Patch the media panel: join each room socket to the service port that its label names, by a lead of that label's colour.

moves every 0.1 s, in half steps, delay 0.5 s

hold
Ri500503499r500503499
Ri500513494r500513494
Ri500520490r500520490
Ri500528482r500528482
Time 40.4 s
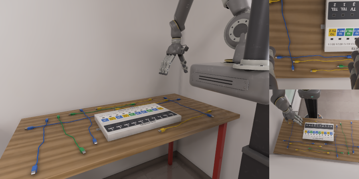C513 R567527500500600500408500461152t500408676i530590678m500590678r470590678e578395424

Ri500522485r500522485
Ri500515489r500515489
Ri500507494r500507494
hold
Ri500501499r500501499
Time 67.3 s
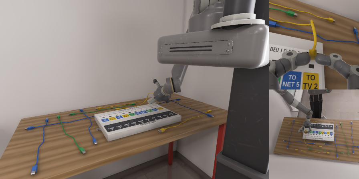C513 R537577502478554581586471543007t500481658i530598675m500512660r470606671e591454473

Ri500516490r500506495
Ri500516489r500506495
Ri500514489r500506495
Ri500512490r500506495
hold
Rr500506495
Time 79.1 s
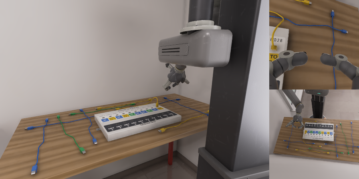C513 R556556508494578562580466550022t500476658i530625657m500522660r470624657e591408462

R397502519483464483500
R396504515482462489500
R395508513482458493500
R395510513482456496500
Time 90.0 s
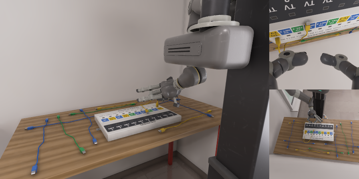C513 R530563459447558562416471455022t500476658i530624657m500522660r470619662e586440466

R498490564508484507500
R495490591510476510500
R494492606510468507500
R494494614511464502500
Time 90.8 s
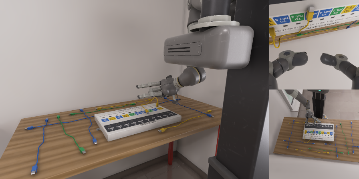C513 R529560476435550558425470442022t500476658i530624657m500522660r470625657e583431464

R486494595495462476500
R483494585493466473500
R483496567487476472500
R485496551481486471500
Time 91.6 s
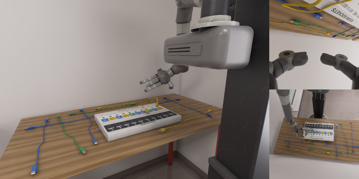C513 R523558521424564512467479408022t500476658i530624657m500522660r470625657e563429464

R488500491473512473500
R491502484473512473500
R490502480473514473500
R490504473471518471500
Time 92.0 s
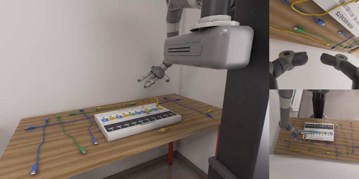C513 R521558526437578498466470411022t500476658i530624657m500522660r470625657e552431462

R491504467472518469500
R491504462472518469500
R491506454472520466500
R493508450474522465500
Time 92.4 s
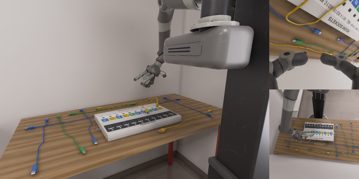C513 R519559524453587485452461422022t500476658i530624657m500522660r470625657e542433460

R491508444476522461500
R492510439476520458500
R492514429476520458500
R494518425476518458500
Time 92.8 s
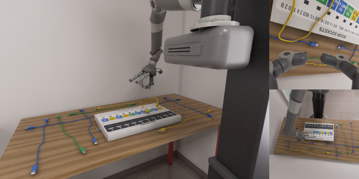C513 R518560514473592470430460441022t500476658i530624657m500522660r470625657e533436457

R495526419479512465500
R496532421482506476500
R498530444486500488500
R501524472492498496500
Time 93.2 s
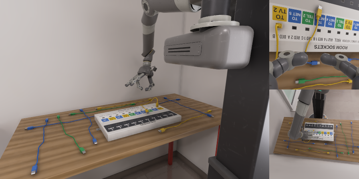C513 R516562501495590456411476460022t500476658i530624657m500522660r470625657e522440452

R500514490
hold
hold
R500500500
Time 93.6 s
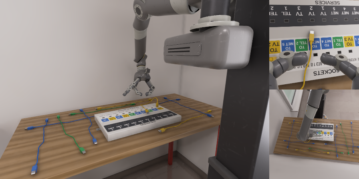C513 R516568485509583445406489467022t500476658i530624657m500522660r470625657e514446448

R502504499498502501500
R508520487500506500500
R512536476500510500500
R513544473500512500500
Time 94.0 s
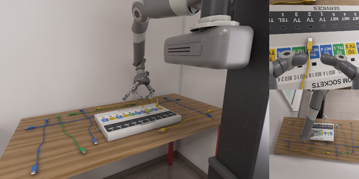C513 R516570483510582444406489467022t500476658i530624657m500522660r470625657e514448448

R512546479500512500500
R509546486500508500500
R506544491500504500500
R502536496
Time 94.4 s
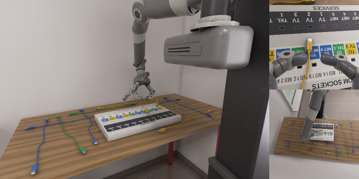C513 R517574481507582443405489471022t500476658i530624657m500522660r470625657e514449449

R500526497
R500518500
R500514500
R500510500
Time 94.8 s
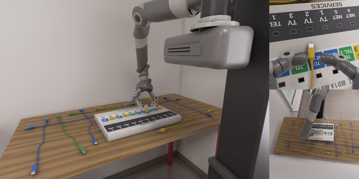C513 R519584477504582442403489477022t500476658i530624657m500522660r470625657e515455450

hold
Rt500499501
hold
Rt500503501m500495499
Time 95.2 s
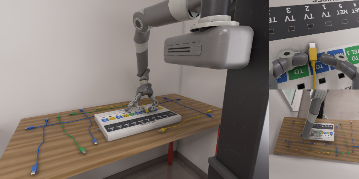C513 R519589477504582442403489477022t500477657i530624657m500522660r470625657e515459450

R500502500m500495500
R498500501t500504501m500495500
Rt500503501m500495500
Rt500503501m500495500
Rt500499500m500499499
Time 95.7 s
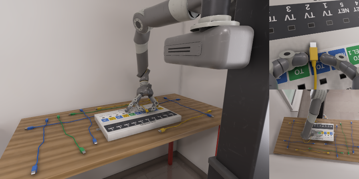C513 R519589477504582443403489478021t500477657i530624657m500521660r470625657e515459450

Rt500505497i500497503m500490494r500496503
Rt500511493i500493506m500480487r500493506
R502500499t500514492i500493506m500477486r500493506
R502496499t500510495i500492506m500484491r500492506
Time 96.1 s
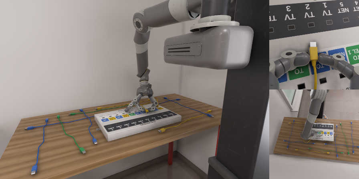C513 R519589477504582443403489478013t500480658i530624657m500516660r470625657e515459450

R503482500501502502500t500509496i500492506m500486494r500492506
R504464502502502503500t500511495i500492506m500484492r500492506
R511440504512508509500i500492505r500492505
R520424507520516517500t500507496i500492505m500489494r500492505
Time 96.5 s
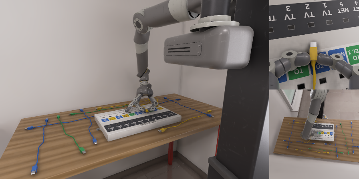C513 R519589477504582443403489478009t500481657i530619661m500513658r470620661e515459450

R528428507525520524500t500508496i500492505m500487493r500492505
R534446505527520527500i500492505r500492505
R532462503526520528500t500510494i500492504m500484491r500492505
R528470501526518528500t500512493m500481489r500493503
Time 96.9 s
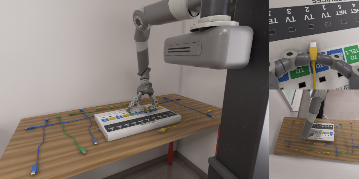C513 R519584477501583444403487479009t500482657i530612667m500514659r470612667e515449449

R524478499526516525500t500510495i500496502m500484492
R522484496524514522500t500507496i500495502m500488494r500497501
R521490495524514522500r500496502
R517492493524512522500i500497501r500497501
